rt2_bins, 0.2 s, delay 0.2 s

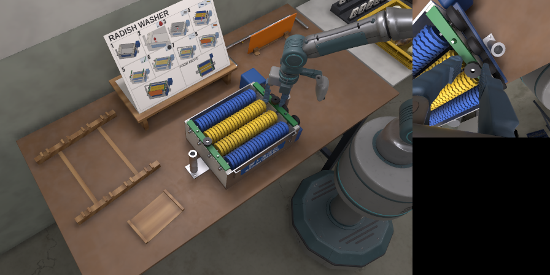R 334 348 151, 1 1 -100, -67 -74 -1, 39. Base. Camera -240 927 1172, 46 -23 -86, -44 -90 0

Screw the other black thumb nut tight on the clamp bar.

0 133 127 128 129 129 208 145 128 128 128
